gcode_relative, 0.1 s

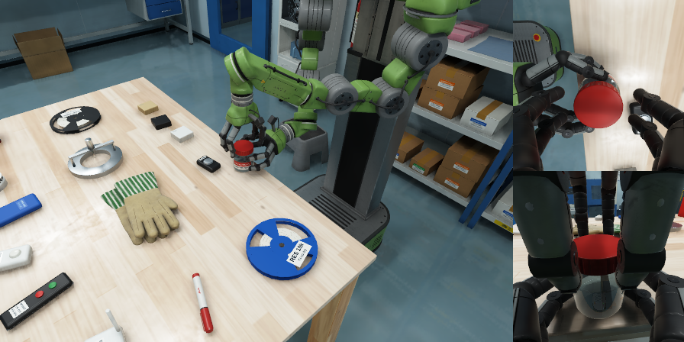R 537 -30 35, 98 -9 -17, -9 -100 0, 53, tips 19 -35 146, 18 34 146, -18 38 146, -18 -38 146. L 541 -30 84, 0 0 -100, 100 -6 0, 83, tips 18 50 147, 18 -49 146, -18 -49 147, -18 48 147. Camera 1044 635 694, -49 -58 -65, -77 64 0

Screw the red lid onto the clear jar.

T1 G91 G1 X0.0 Y0.0 Z0.0 A0.0 B0.0 C0.0 S38.3
T2 G91 G1 X0.1 Y0.2 Z-0.4 A-0.1 B0.0 C11.5 S83.5
T2 M100 (ring) 0.0 1.2 0.2
